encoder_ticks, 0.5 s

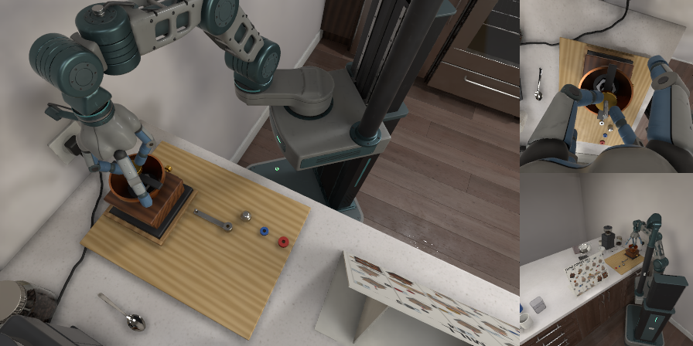R joints 14 -54 24 63 0 93 -157, 549 230 1106, 0 0 -100, -96 -28 0, 21, tips 0 -20 155, 97 0 155, 0 20 156, -98 0 156. Torso joints 581. Base. Camera 377 648 1699, -13 -49 -87, -97 24 1
2208,1438,2323,2764,2052,3103,258,21,0,-20,155,97,0,155,0,20,156,-98,0,156,581,0,0,2048

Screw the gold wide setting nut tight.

2209,1437,2324,2767,2051,3099,259,0,0,-11,152,97,0,156,0,6,149,-98,0,156,581,0,0,2048
